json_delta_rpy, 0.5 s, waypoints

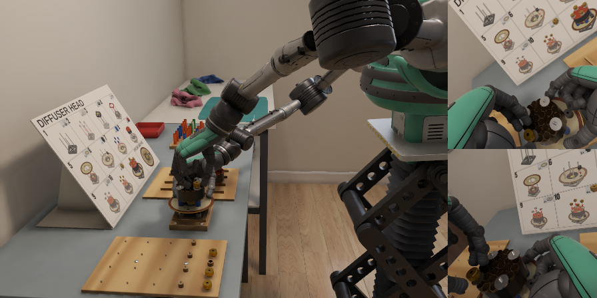R 528 96 878, 1 86 -51, 100 -1 1, 44, tips 18 6 125, 16 87 126, 6 44 72, -10 41 64, -21 39 58. L 510 141 933, -1 1 -100, -100 -4 1, 21, tips 15 -28 124, 23 -64 125, 6 -64 125, -10 -41 63, -21 -39 58. Base. Camera 372 929 1296, 9 -94 -34, -100 -8 -2

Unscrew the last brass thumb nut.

{"right": {"position": {"x": -0.2, "y": -0.1, "z": -3.3}, "rotation": {"roll": -0.3, "pitch": 0.2, "yaw": 0.0}, "thumb": {"thumb_x": -3.2, "thumb_y": 0.1, "thumb_z": -0.1}, "index": {"index_x": -1.2, "index_y": 0.0, "index_z": -0.1}, "middle": {"middle_x": 0.0, "middle_y": 0.0, "middle_z": 0.1}, "ring": {"ring_x": -0.1, "ring_y": 0.1, "ring_z": -0.7}, "little": {"little_x": 0.4, "little_y": 0.0, "little_z": -0.3}}, "left": {"position": {"x": 0.5, "y": 0.7, "z": -0.4}, "rotation": {"roll": -0.5, "pitch": -0.4, "yaw": -42.8}, "thumb": {"thumb_x": -0.1, "thumb_y": -0.2, "thumb_z": 0.0}, "index": {"index_x": -0.1, "index_y": 0.3, "index_z": -0.1}, "middle": {"middle_x": 0.0, "middle_y": -1.0, "middle_z": 0.0}, "ring": {"ring_x": 0.0, "ring_y": 0.0, "ring_z": 2.2}, "little": {"little_x": -0.2, "little_y": 0.0, "little_z": 0.9}}, "base": {"forward": 0.0, "left": -0.1, "turn_left": 0.0}}
